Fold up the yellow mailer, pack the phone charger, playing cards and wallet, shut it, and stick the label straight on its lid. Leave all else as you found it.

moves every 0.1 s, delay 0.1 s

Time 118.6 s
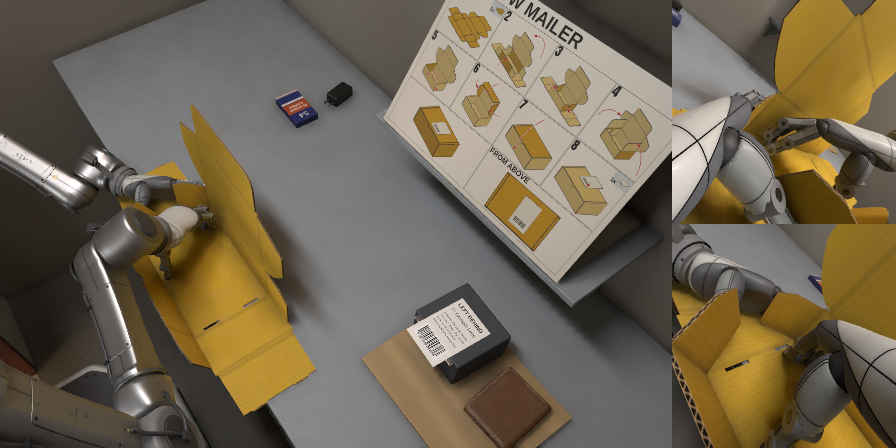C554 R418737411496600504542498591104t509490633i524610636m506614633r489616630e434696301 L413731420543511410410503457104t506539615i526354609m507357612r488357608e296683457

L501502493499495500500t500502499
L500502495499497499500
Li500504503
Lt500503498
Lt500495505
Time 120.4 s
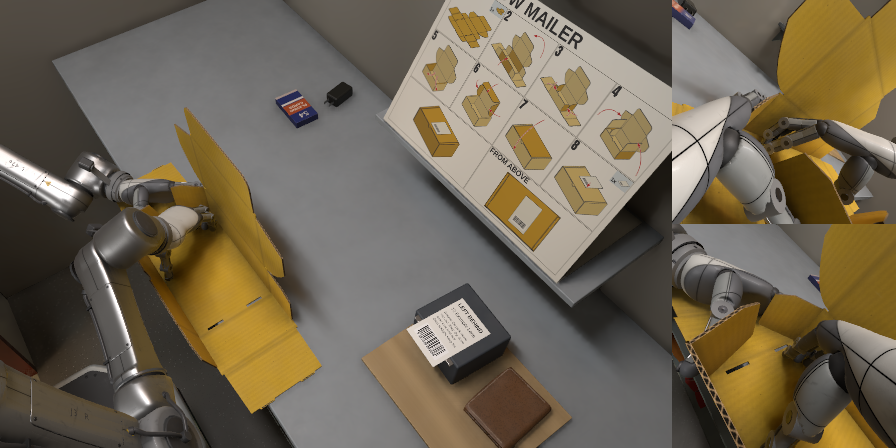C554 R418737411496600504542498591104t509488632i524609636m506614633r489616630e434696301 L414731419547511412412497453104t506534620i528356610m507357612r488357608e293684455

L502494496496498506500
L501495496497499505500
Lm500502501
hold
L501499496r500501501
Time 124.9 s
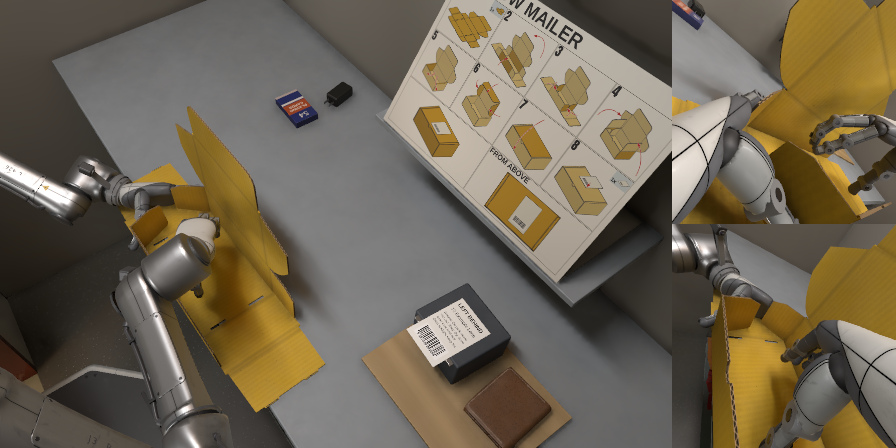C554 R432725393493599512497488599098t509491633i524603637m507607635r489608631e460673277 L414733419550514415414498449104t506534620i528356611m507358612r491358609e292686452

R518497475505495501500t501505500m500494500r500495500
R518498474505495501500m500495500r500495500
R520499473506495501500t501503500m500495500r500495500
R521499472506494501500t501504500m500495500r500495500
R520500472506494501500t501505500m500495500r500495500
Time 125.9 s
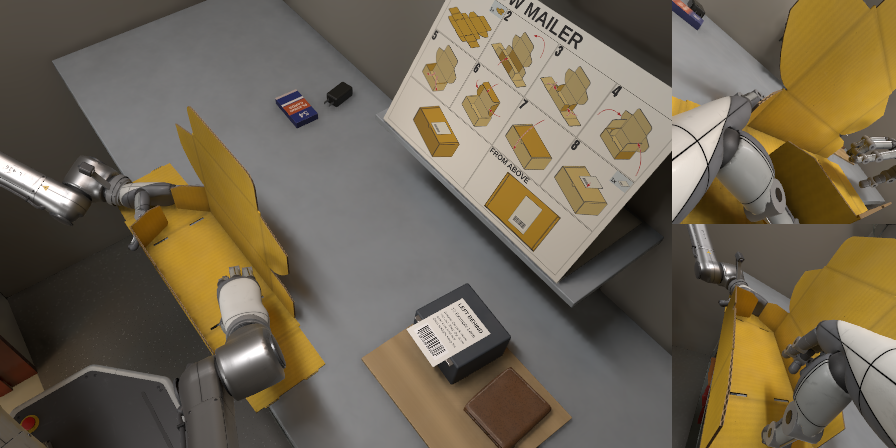C554 R452724366486594532479466592079t511506634i525610636m506591635r489592631e468641253 L414733419550514415414498449104t506534620i528356611m507358612r491358609e292686452

R516503481508497502500t501505500m500495500r500495500
R517504482509497502500t501505500m500495500r500495500
R517505483509497502500t501504500m500495500r500495500
R516505484509498502500t501504500m500495500r500495500
R514505487508498502500t501504500m500495500r500495500
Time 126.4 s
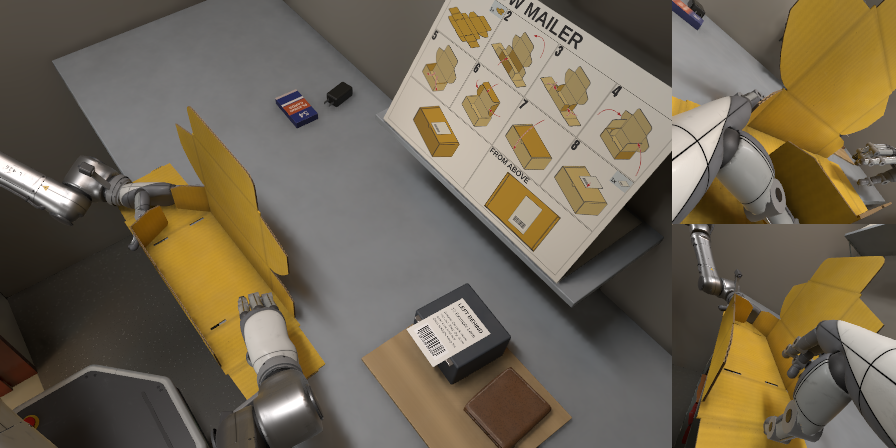C554 R461725357481587546476450583068t512512634i525610636m506583635r489585631e471633254 L414733419550514415414498449104t506534620i528356611m507358612r491358609e292686452

R510504490506499502500t501504500m500495500r500495500
R506502494504499501500t501504500m500495500r500495500
R502502497t501503500m500495500r500495500
R501501500501500500500t501503500m500495500r500495500
Rt500503500m500495500r500495500
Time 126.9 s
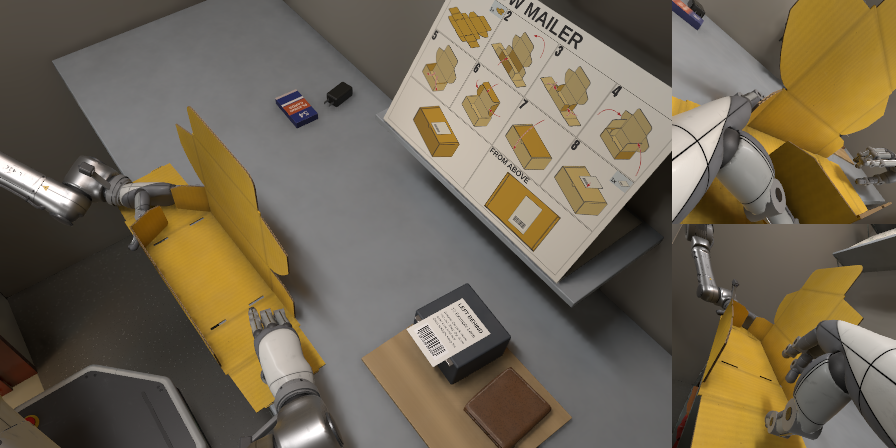C554 R464727354479583552476444579059t513518634i525610636m506575635r489577631e471634255 L414733419550514415414498449104t506534620i528356611m507358612r491357609e292686452

Rt500503500m500495500r500495500
Rt500503500m500495500r500495500
Rt500503500m500495500r500495500
R499499501t500503500m500495500r500495500
Rt500503500m500495500r500495500
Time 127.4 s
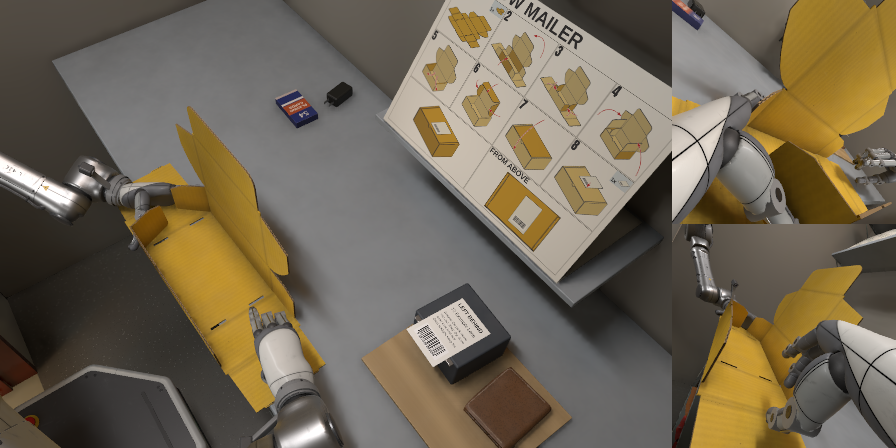C554 R464727354479583552476444579050t514522634i525610636m506567635r489569631e471634255 L414733419550514415414498449104t506534620i528356611m507358612r491357609e292686452

Rt500503500m500495500r500495500
Rt500503500m500495500r500495500
Rt500503500m500495500r500495500
Rt500503500m500495500r500495500
Rt500503501m500495500r500495500
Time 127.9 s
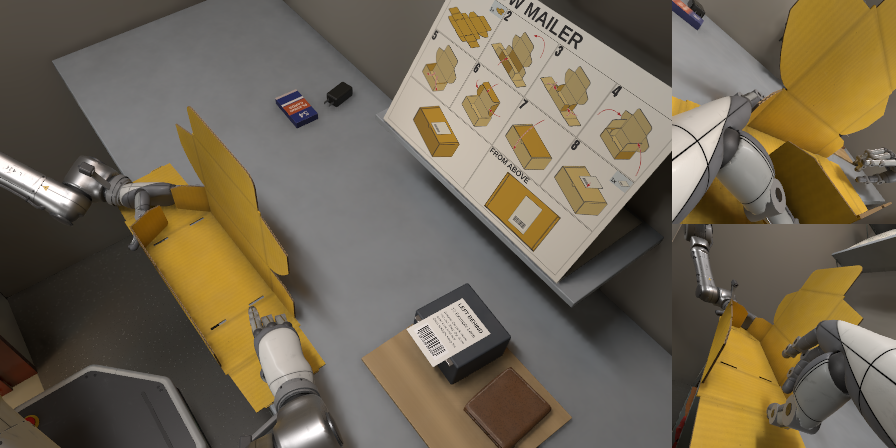C554 R464726355479583552476444579042t515526634i525610636m506559636r489561632e471634255 L414733419550514415414498449104t506534620i528356611m507358612r491357609e292686452

Rt500503500m500496499r500495500
Rt501504500m500497499r500496500
Rt501505500m500498500
hold
Rt501504500
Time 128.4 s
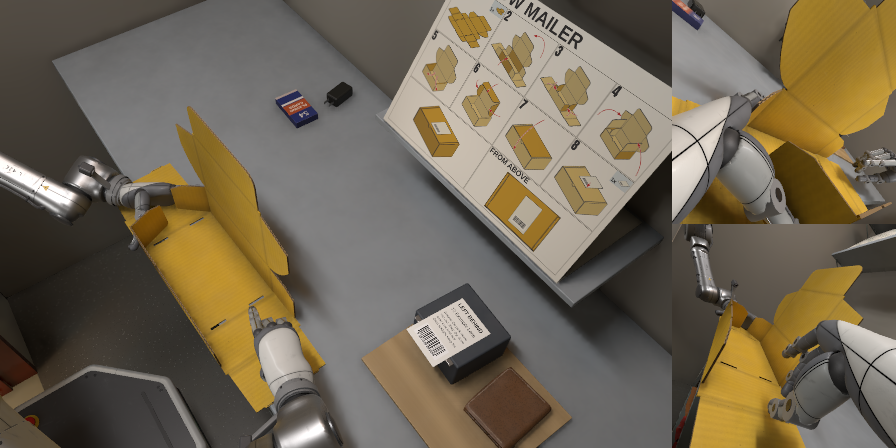C554 R464726355479583552476444579034t515532634i525610636m506555635r489555632e471634255 L414733419550514415414498449104t506534620i528356611m507358612r491357609e292686452

Rt501504500
Rt501504500
Rt501504500
Rt501504500
Rt501504500
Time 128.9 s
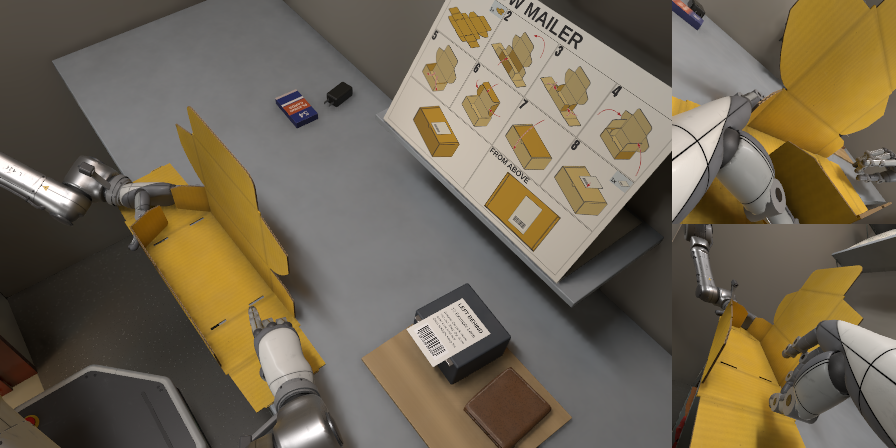C554 R464726355479583552476444579028t516538634i525610636m506554635r489555632e471634255 L414733419550514415414498449104t506534620i528356611m507358612r491357609e292686452

Rt501504500
hold
Rt501503500
Rt501503500
Rt500503500
Rr500503500
Rt500505498i500497501m500498499r500522500
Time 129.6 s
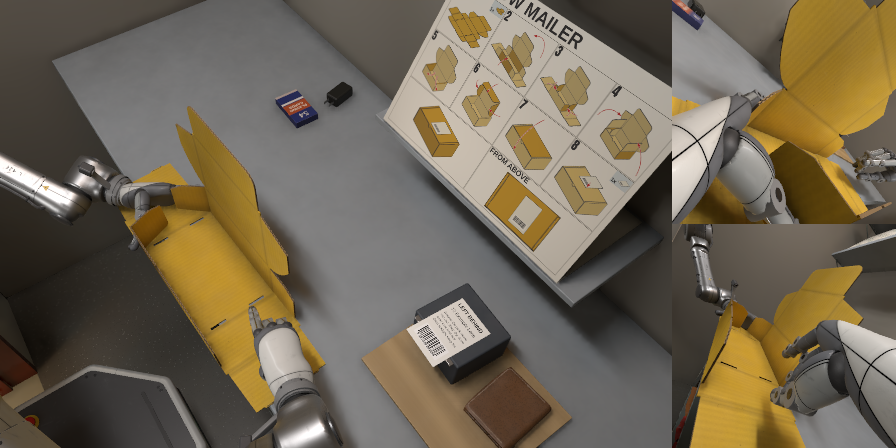C554 R464726355479583552476444579022t517544634i525610636m506555635r489555632e471634255 L414733419550514415414498449104t506534620i528356611m507358612r491357609e292686452

Rt501515493i499491502m500495497
Rt499493500i500500499m500509500r500503500
Ri500499499r500494500
Rt498488503i500499499r500494499
Ri500492500r500496499
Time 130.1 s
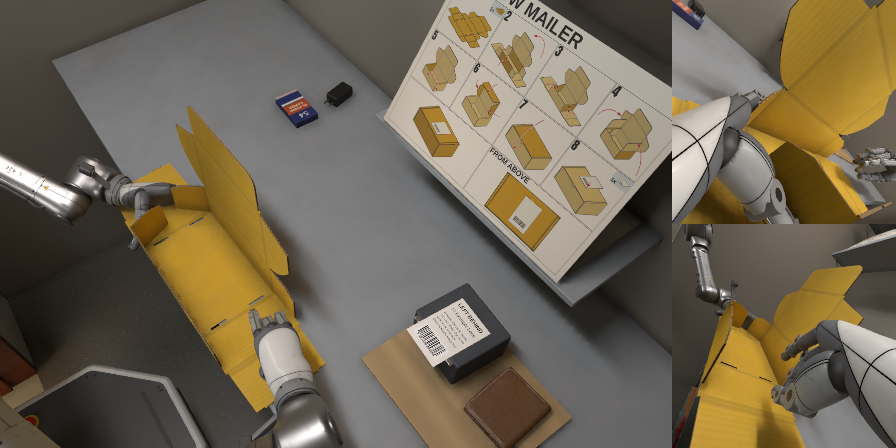C554 R464726355479583552476444579027t517541634i525606636m506562635r489567632e471634255 L414733419550514415414498449104t506534620i528356611m507358612r491357609e292686452

Ri500490500
Ri500490500
Ri500490500
Ri500490500
Ri500490500
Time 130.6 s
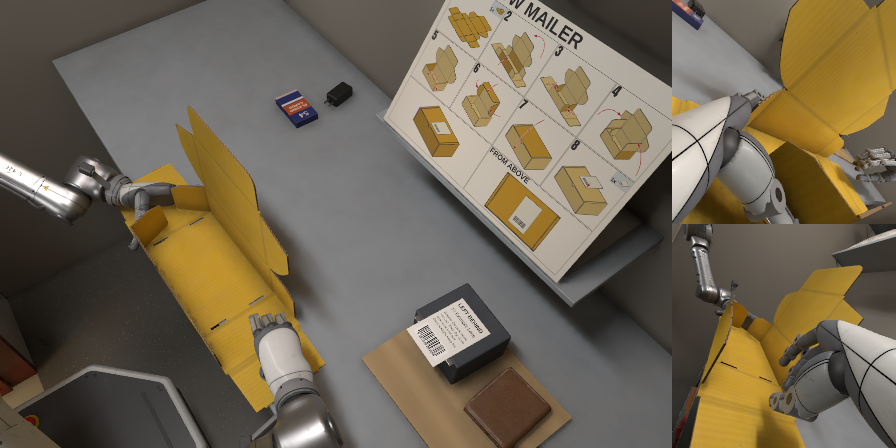C554 R464726355479583552476444579023t516538635i524591636m506563635r489564631e471634255 L414733419550514415414498449104t506534620i528356611m507358612r491357609e292686452

Ri500490500
Ri500490500
Ri500489500
Ri500489500
Ri500489500
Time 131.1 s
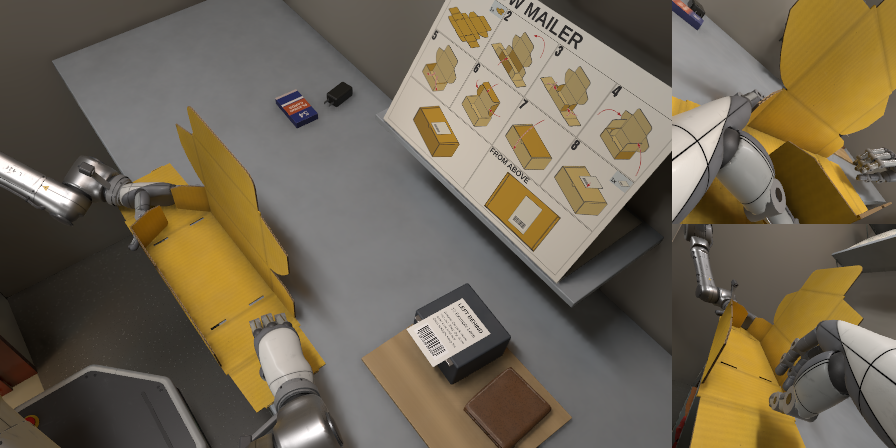C554 R464726355479583552476444579015t516538635i525574636m506563635r489564631e471634255 L414733419550514415414498449104t506534620i528356611m507358612r491357609e292686452

hold
Ri500495500
hold
hold
hold
R513503511504498502500
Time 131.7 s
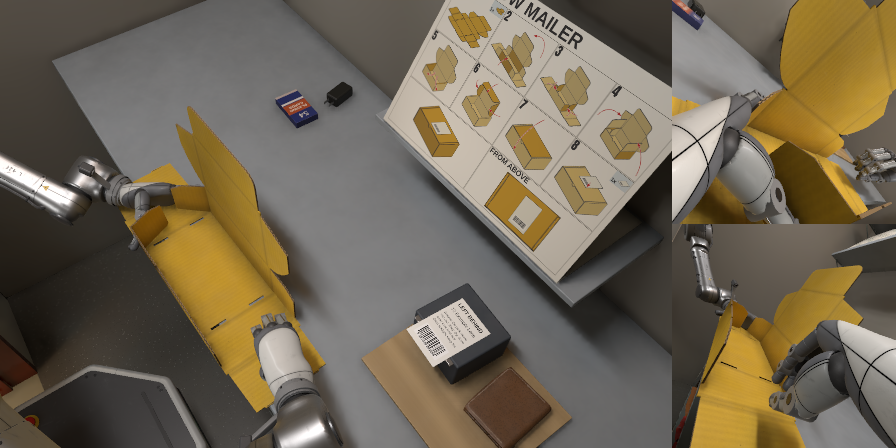C554 R464726355479583552476444579010t516538635i525564636m506563635r489564631e471634255 L414733419550514415414498449104t506534620i528356611m507358612r491357609e292686452

R526507521509497503500
R535509529508497502500
R537508531505498501500
R534506532
R527505531501500500500
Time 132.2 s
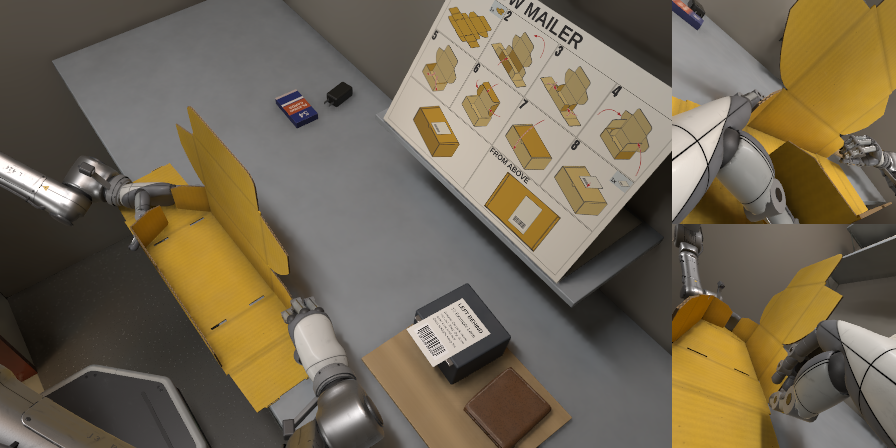C554 R479730368473576560475435571010t516538635i525564636m506563635r489564631e476645274 L415733419550514415414498449104t506534620i528356611m507358612r491357609e292686451

R506504530
R486505527
R478503514499500499500
R479500499499498499500
R478499485498495499500
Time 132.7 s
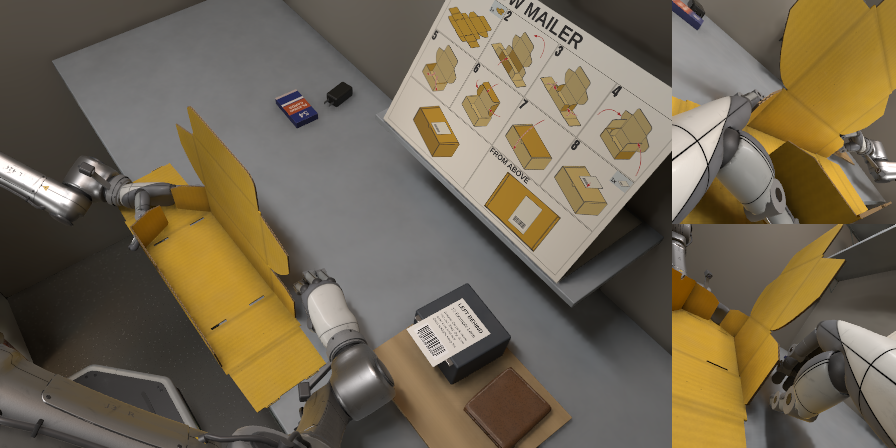C554 R478732380473576559474435571010t516538635i525564636m506564636r489564631e476648279 L414733419550514415414498449104t506534620i528356611m507358612r491357609e292686451

R475499480498493499500e502488490
R474498483498492499500i500499499
R473498489498491499500
R471498496497490498500
R470498503496490496500i501501500
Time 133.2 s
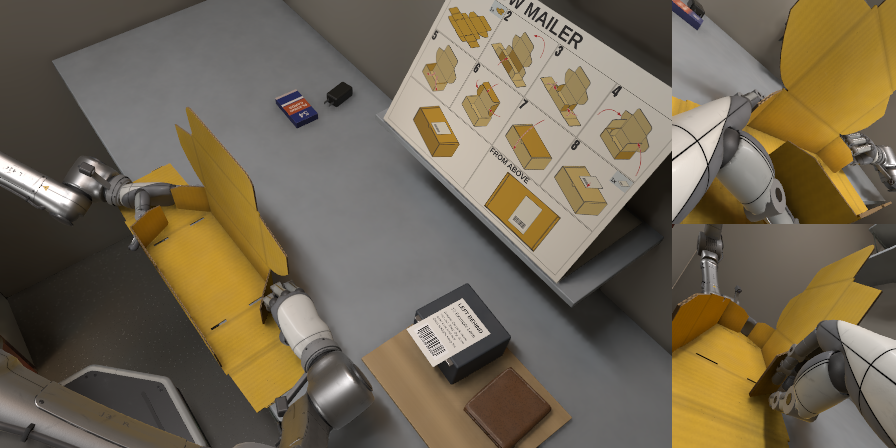C554 R464732372467579552463438570009t516538635i524562635m506564636r489564631e477643275 L414733418550514415414498449104t506534620i528356611m507358612r491357609e292686451

R471498511496493493500
R473497518497497491500
R476496521498501489500
R479495522499503487500m500501500
R485496522500504487500r500502501
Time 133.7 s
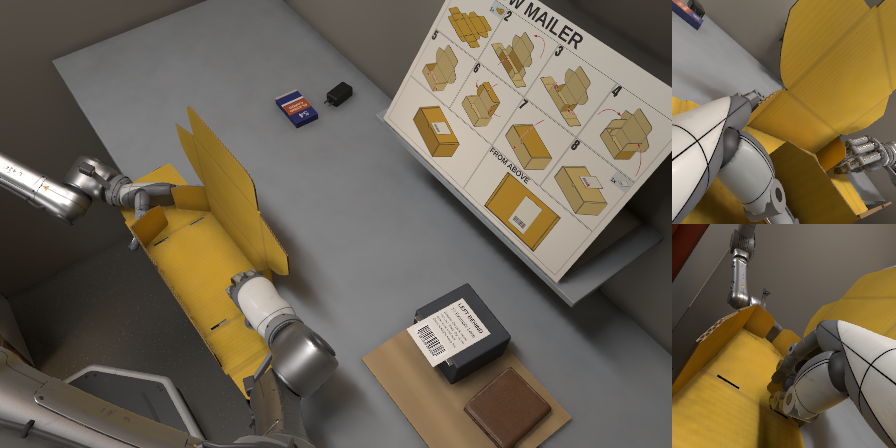C554 R450731379478586546450450570010t516538635i525563635m506563635r489562631e477644275 L415733418550514415414498449104t506534620i528356611m507358612r491357609e292686451

R491498522500503488500
R496499519500502491500r499503501
R499499515500502493500
R501500509
R500500504
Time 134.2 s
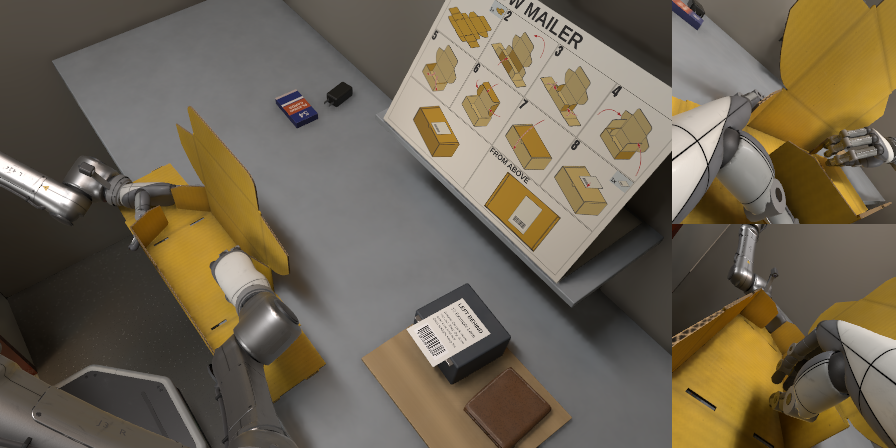C554 R448730389495589546445459573010t516538635i525563635m506564635r488565631e474651276 L415733418550514415414498449104t506534620i527356611m507358612r491357609e292686451

hold
R500500499
R501500491500499503500
R502500483500498508500
R507500476501497512500r501499500
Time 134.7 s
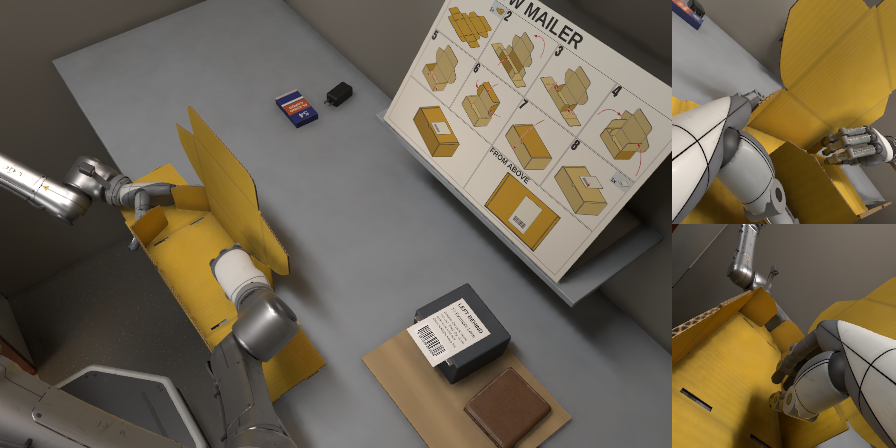C554 R448730387492588546446457572010t516538635i525563635m506564635r488566632e475648275 L415733418550514415414498449104t506534620i527356611m507358612r491357609e292686451

R513501473501496515500
R519503472501496515500
R521504474501497513500r500499500
R515501473500498508500e504489500
R506497474
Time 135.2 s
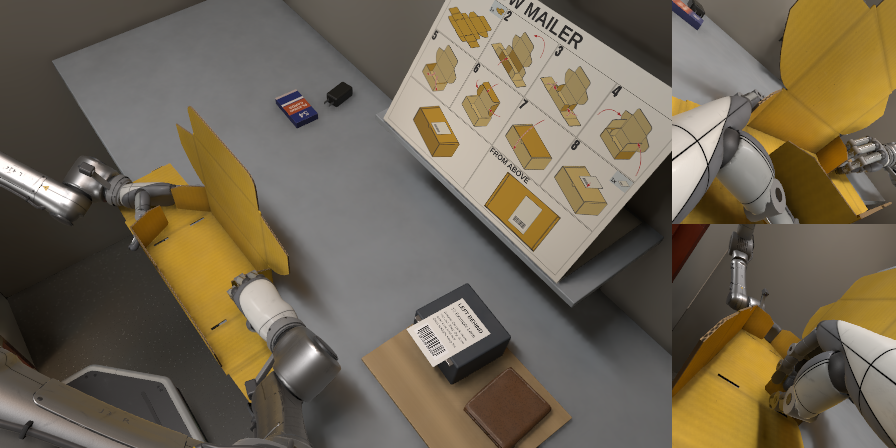C554 R455731373469583547453444568010t516538635i525563635m506564635r489564632e478640275 L415733418550514415414498449104t506534620i527356611m507358612r491357609e292686451

R501497483
hold
hold
hold
hold
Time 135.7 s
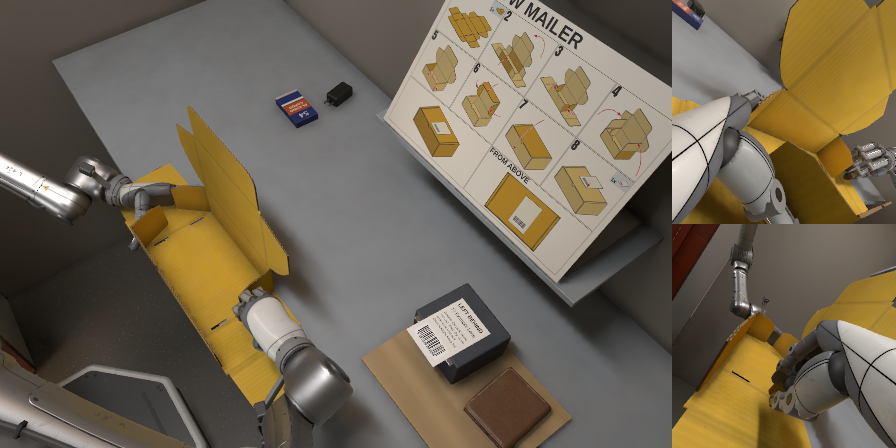C554 R456730367468583546454444568010t516538635i525563635m506564635r489564632e478639273 L415733418550514415414498449104t506534620i527356611m507358612r491357609e292686451

R499498482503499497500
R497498464507498492500
R491499453511497488500
R484500454514497486500
R476502459514497488500
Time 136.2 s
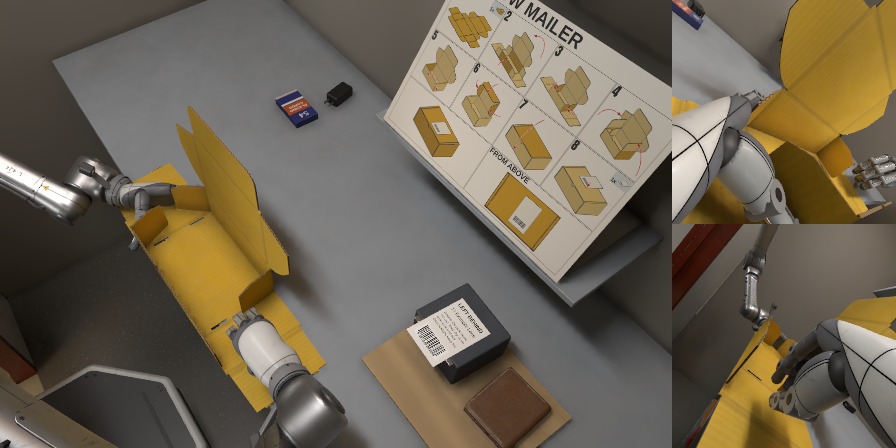C554 R454730352477580555444443560010t516538635i525563635m506564635r489564632e471637256 L415733418550514415414498449104t506534620i527356611m507358612r491357609e292686451

R469503465511497491500e480502470
R465504472507498495500e484502478
R465505482e487503484
R470506502500500500500e493510496
R477505521
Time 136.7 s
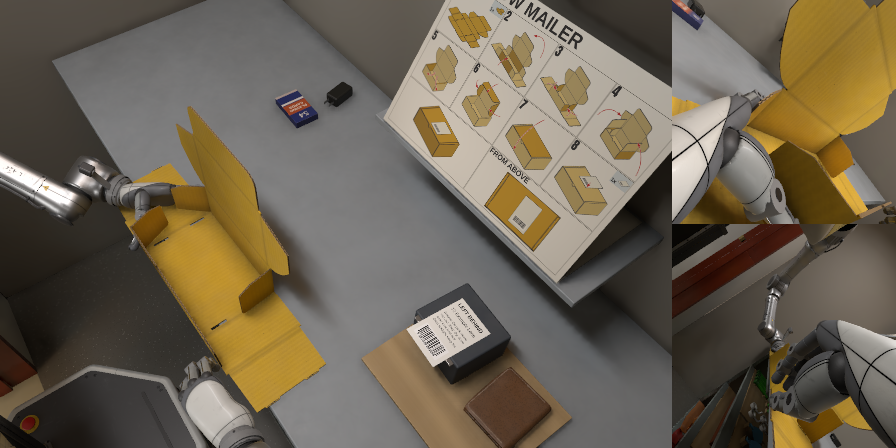C554 R438732338485574566436442550010t516538635i525563635m506564635r489564632e463639245 L415733418550514415414498449104t506534620i527356611m507358612r491357609e292686452

R490503525499500501500
R504500520497500502500
R517499517495500504500
R524498518494501506500
R524497521493501506500
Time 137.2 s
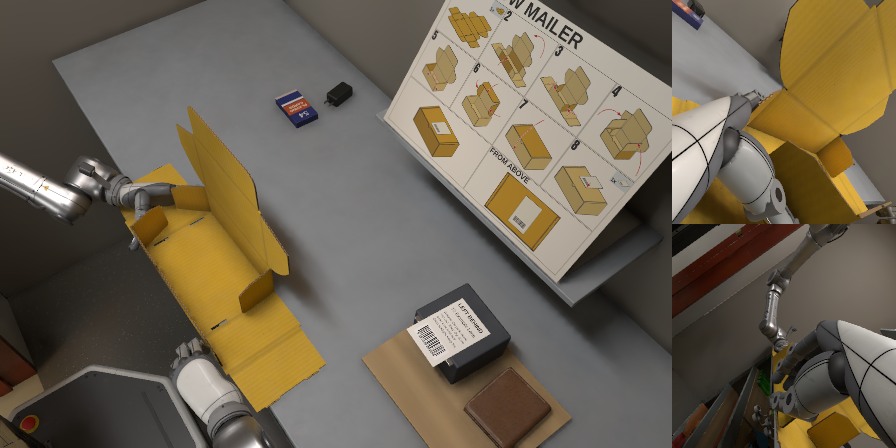C554 R438733349482576562438442553010t516538635i525563635m506564635r489564632e467642253 L415733418550514415414498449104t506534620i527356611m507358612r491357609e292686451

R520497525492500506500
R514497529491500508500
R508497532489501509500r499501500
R500496532488501509500
R492495531488500508500e516494535
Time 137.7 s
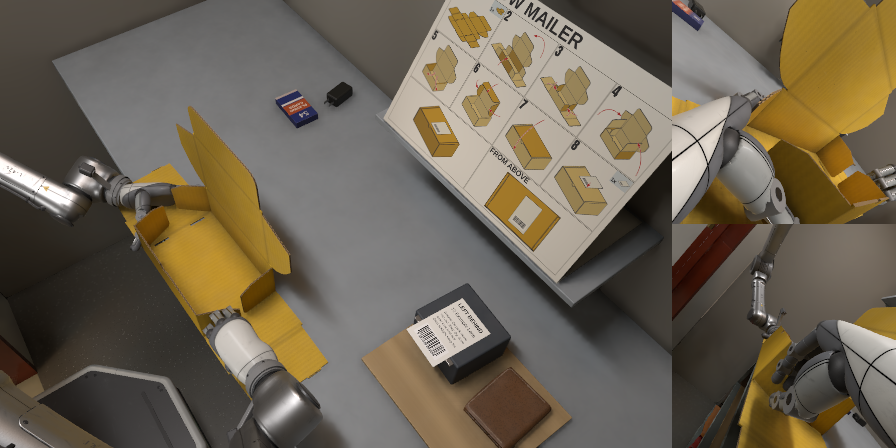C554 R446732363470582549447443564009t516538635i525563635m506563635r489564631e476640269 L415733418550515415414498449104t506533621i527356610m507358612r491357609e292686451

R487494528488500505500
R484494525488500502500
R481495520489499501500i500502501
R479497515490499501500
R481498509492499501500i500502501
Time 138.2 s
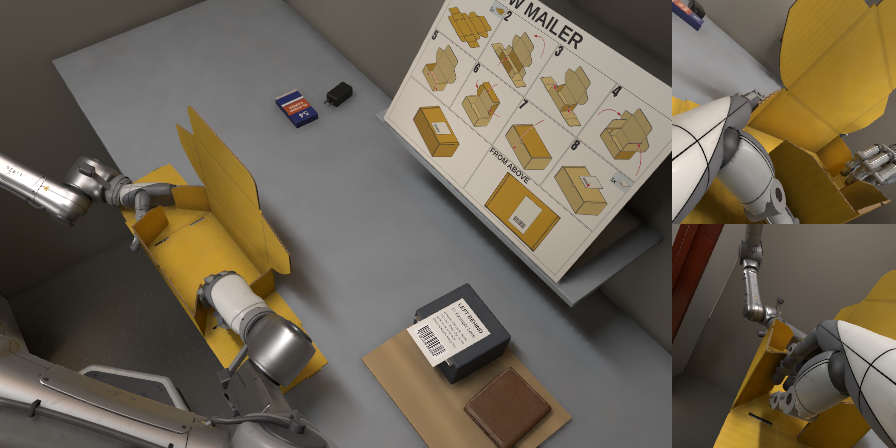C554 R438730375464588530451455574009t516538635i525563635m506564635r488565632e482637284 L415733418550515415414498449104t506534620i527356610m507357612r491357609e292686451

R484499505494499501500i500502501
R490499502
R495499501
Ri500501500
R500500499
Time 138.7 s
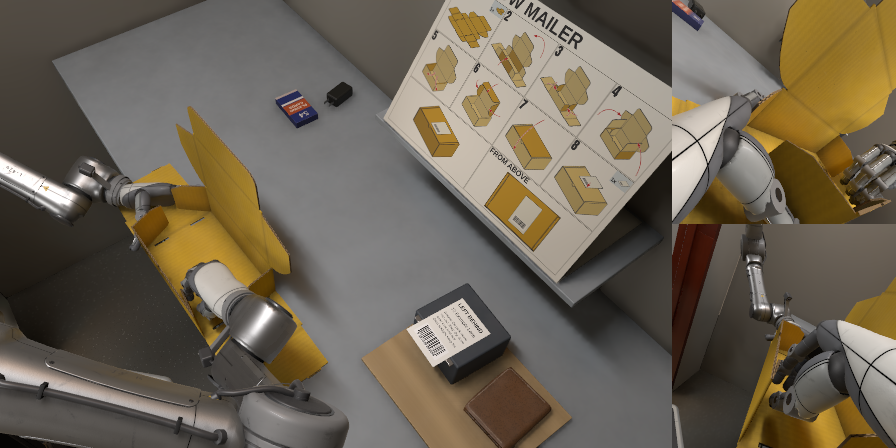C554 R432729377463590523451460577010t516538635i525564636m506564635r488565632e482636287 L415733418550515415414498449104t506534620i527356610m507357612r491357609e292686451

R507500497503500499500
R516500494506501499500
R522501487510501498500
R523502480513501498500
R521504475514501498500i500499499
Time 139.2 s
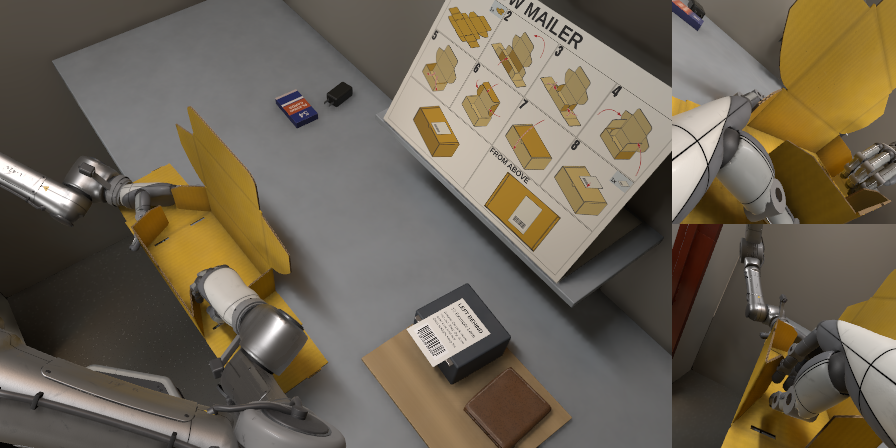C554 R439730374465588533450453573010t516538635i525565636m506564635r488565632e480638278 L415733418550515415414498449104t506534620i527356610m507357612r491357609e292686451

R519506473512501497500
R521503478508500498500i500499500
R522498487
R515498495500500500500e504492504
R505499499
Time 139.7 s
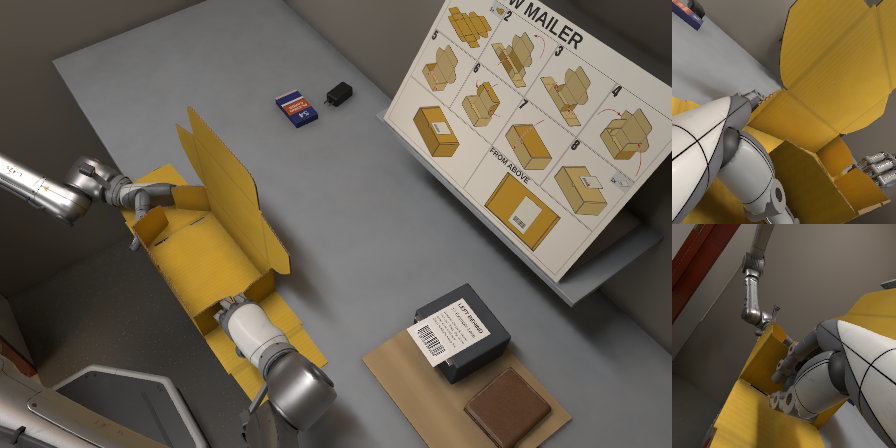C554 R451730364467582546449443565010t516538635i525564636m506564635r488565632e478638271 L415733418550515415414498449104t506534620i527356610m507357612r491357609e292686451

hold
hold
hold
hold
Re506493510
Re511485519
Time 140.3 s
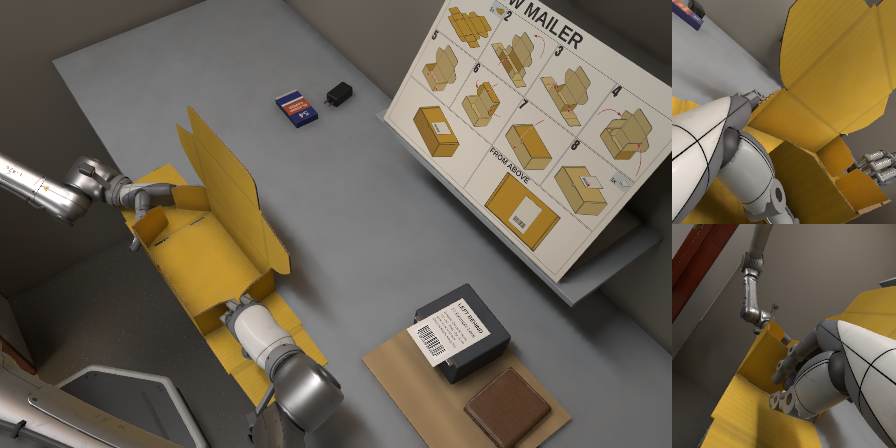C554 R451730363467583546450444565010t516538635i525563636m506564635r488565632e479636273 L415733418550515415414498449104t506534620i527356610m507357612r491357609e292686451

Re513481525
Re513481528
Re512481530
Re511481534
Re510481538
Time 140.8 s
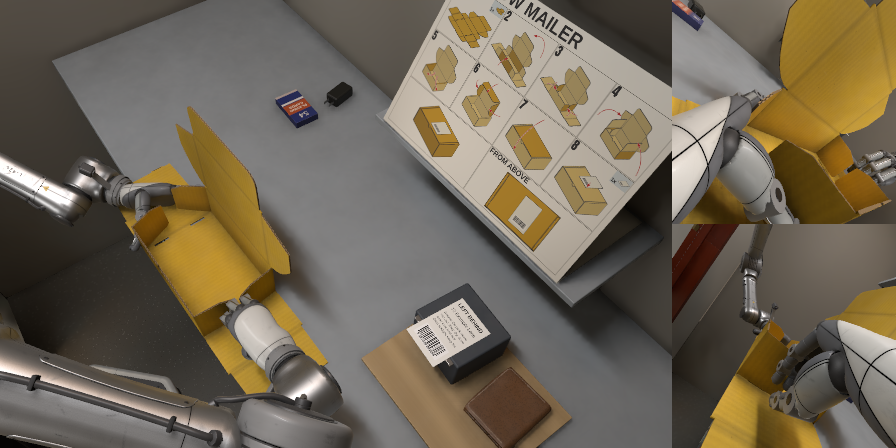C554 R451730363467582546450443565010t516538635i525563636m506564635r488565632e485626288 L415733418550515415414498449104t506534620i527356610m507357612r491357609e292686451

Re506488528
hold
hold
hold
hold
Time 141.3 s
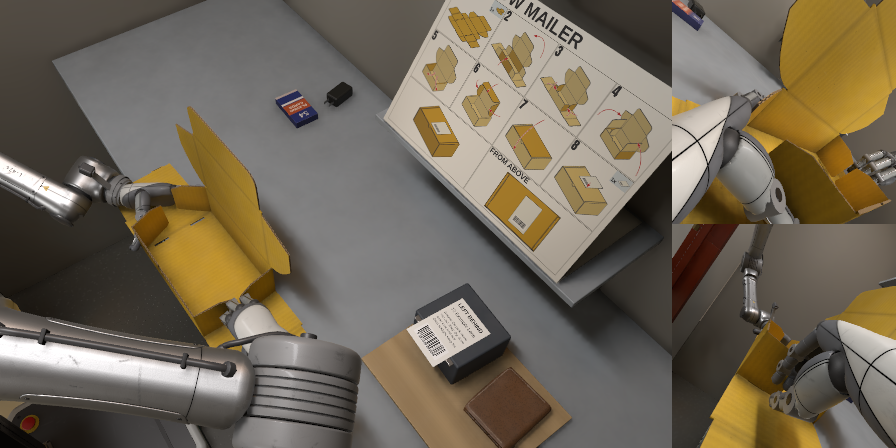C554 R451730364467583546450444565010t516538635i525563636m506564635r488565632e486623294 L415733418550515415414498449104t506534620i527356610m507357612r491357609e292686451

R500501488500503494500t500499500i500501500m500501500e497499476
R500503474501507488500t499496500i500504500m500504500r500504500e490502445
R500505462502510484500t499492500i500508500m500508500r500507500e478507419
R501507456502511480500t498490500i500510500m500510500r501510500e467511413
R500508455502511477500t498489499i500511500m500511500r501510500e461511421
